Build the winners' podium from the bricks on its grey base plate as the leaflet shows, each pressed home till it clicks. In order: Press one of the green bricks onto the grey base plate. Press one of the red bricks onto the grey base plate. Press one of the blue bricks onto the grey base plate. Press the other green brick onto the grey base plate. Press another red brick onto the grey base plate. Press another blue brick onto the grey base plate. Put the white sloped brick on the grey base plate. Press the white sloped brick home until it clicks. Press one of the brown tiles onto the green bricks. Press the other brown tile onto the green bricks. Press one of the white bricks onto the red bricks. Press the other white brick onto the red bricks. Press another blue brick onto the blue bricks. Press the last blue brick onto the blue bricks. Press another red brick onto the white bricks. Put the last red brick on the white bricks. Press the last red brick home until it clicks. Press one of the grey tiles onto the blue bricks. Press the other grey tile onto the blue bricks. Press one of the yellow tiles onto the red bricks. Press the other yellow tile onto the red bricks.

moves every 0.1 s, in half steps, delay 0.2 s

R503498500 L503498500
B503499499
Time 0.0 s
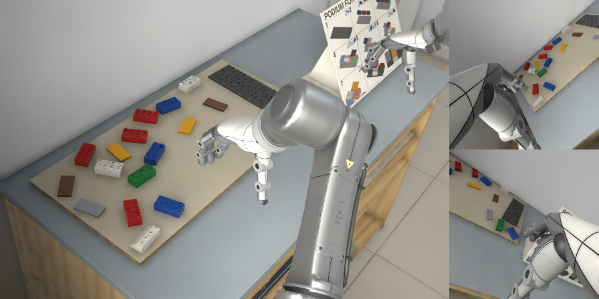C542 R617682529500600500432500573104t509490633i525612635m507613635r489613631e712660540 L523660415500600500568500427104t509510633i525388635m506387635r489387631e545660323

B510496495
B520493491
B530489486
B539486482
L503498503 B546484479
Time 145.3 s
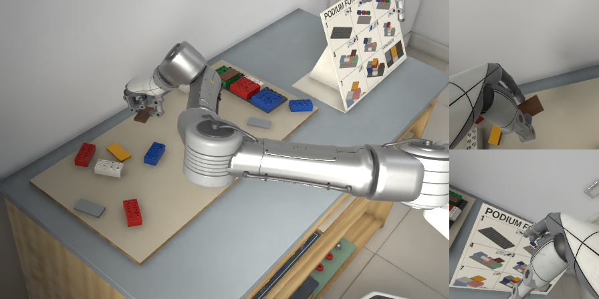C542 R624669596500600500446500584104t509490633i525612635m507613635r489613631e717652589 L476726542502600508595501468013t516470622i518429624m507452568r489453560e513669440

L574496598504518500500t500492498e515514584
L571498597504516500500t500492498e520512582
L572496599506516498500t500492498e524512587
L574498598504518499500t500492498e530514585
L572498599504518500500t500492497e535514587
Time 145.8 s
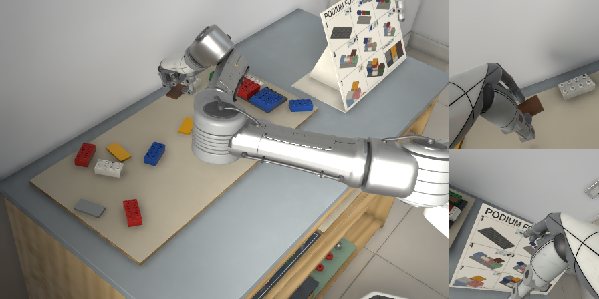C542 R624669596500600500446500584104t509490633i525612635m507613635r489613631e717652589 L496726570505599511588500453013t516470623i518429624m507452568r489453560e518672461

L571498597506516500500t500492497e540514588
L566500588506516498500t500492497e542516582
L560500580504514499500t500492498e544510577
L548508563504512499500t500492498
L537516548504510500500t500492498
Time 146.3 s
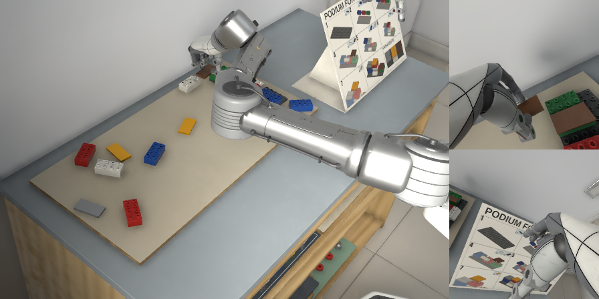C542 R625669596500600500446500584104t509490633i525612635m507613635r489613631e717652589 L512726593508599512580501441013t516470622i518429624m507452568r489453560e528675483

L521516526t500492498
L507508508t500492498
Lt500492498
Lt500492498
Lt500492497
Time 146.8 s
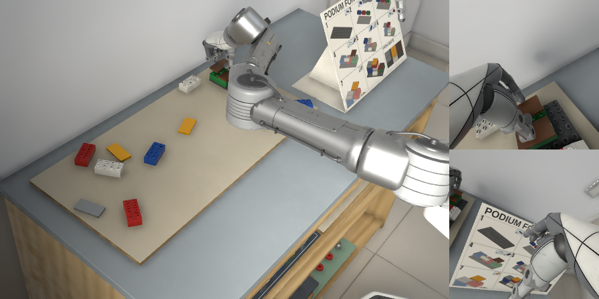C542 R625669596500600500446500584104t509490633i525612635m507613635r489613631e717652589 L519729603509599513577502436013t516470623i518429624m507452568r489453560e532677489

Lt500492497
Lt500492497
L499498496t500492498
Lt500492498
Lt500492498
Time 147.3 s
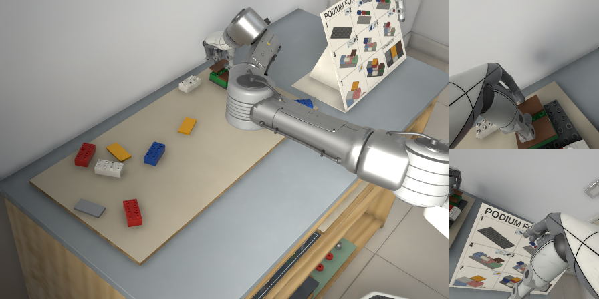C542 R625669596500600500446500584104t509490633i525612635m507613635r489613631e717652589 L519729603509599514577502436013t516470622i518429624m507452568r489453560e532677489

Lt500492498
Lt500492498
L501500497498502501500t500492498
L506508500495502504500t500492498
L511514500492500507500t500492497
L510510498494498507500t500492497
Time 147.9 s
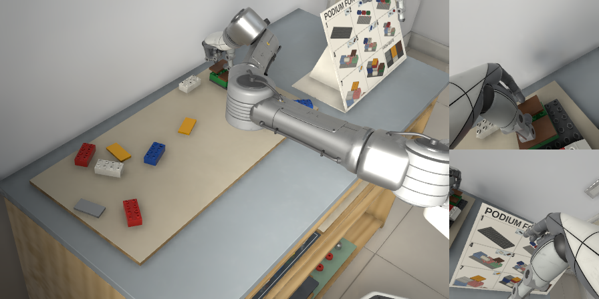C542 R625669596500600500446500584104t509490633i525612635m507613635r489613631e717652589 L520731603507599511577501436013t516470623i518429624m507452568r489453560e533677489

L509502495t500492497
L503498492t499492498
L499498492t499492498
Lt499492498
L500498496t499492498
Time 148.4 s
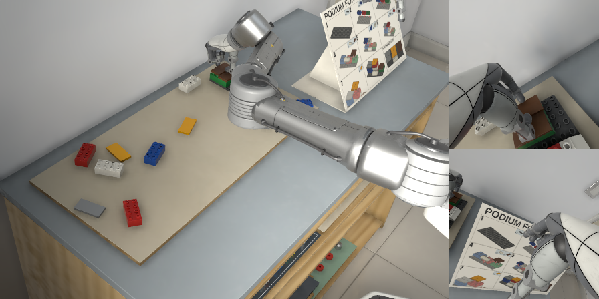C542 R625669596500600500446500584104t509490633i525612635m507613635r489613631e717652589 L520732602505599509577502436013t516470622i518429624m507452568r489453560e533678490

L498498494t499492498
Lt499492498
Lt499492498
L502498499t499492497
Lt499492497
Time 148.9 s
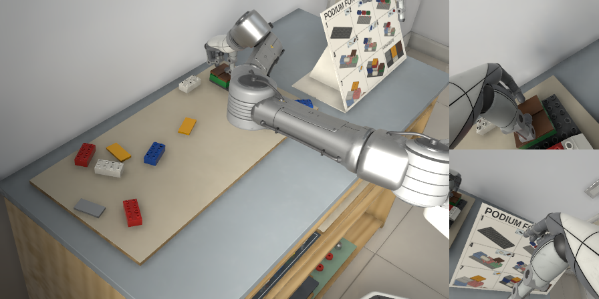C542 R625669596500600500446500584104t509490633i525612635m507613635r489613631e717652589 L520732601505599509577502436013t516470623i518429624m507452568r489453560e533678490

Lt499492497
L502498499t499492498
Lt499492498
Lt499492498
Lt499492498i502509497
Lt499494498i501507498
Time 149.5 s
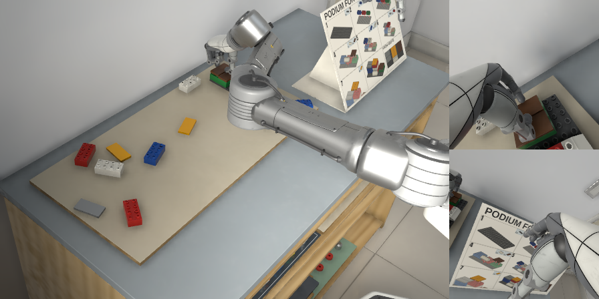C542 R625669596500600500446500584104t509490633i525612635m507613635r489613631e717652589 L520732602505599509577502436013t516470623i518429624m507452568r489453560e533678490

Lt500498499i501502499
Lt500501500i500499500
L501496497
L501492497t500502500i500498500
L501484497t499503500i499497500m500501503r500501502
L501478497i499497500m500501506r500503506
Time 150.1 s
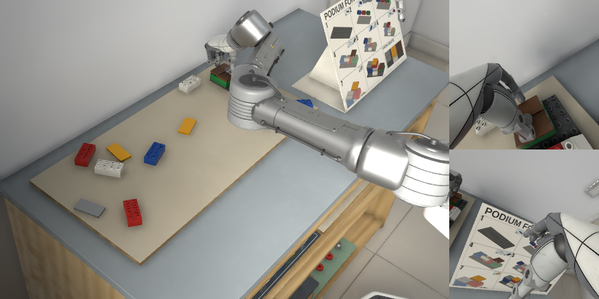C542 R625669596500600500446500584104t509490633i525612635m507613635r489613631e717652589 L520731602505599509577502436015t516471622i518428624m507452568r489453560e533678490

L501484497m500501506r500503507
Lm500500507r500502507
Lm500500506r500501505
Lm500500505
L499498498498500501500t500498500i500502500m499500503r500500502
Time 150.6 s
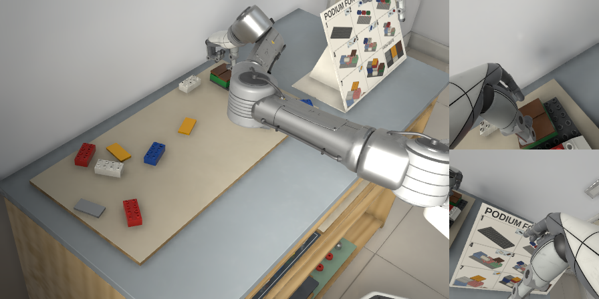C542 R625669596500600500446500584104t509490633i525612635m507613635r489613631e717652589 L520729602505599509577502436018t516473622i517425624m507453576r489456568e533676490

L498500501489500506500t501494500i501506500
L497500503482500509500t501491500i501509500m500500501
L499498503488500507500t501495500i501505500
L499498498495500504500t501494500i501506500
Lt500497499i500503499
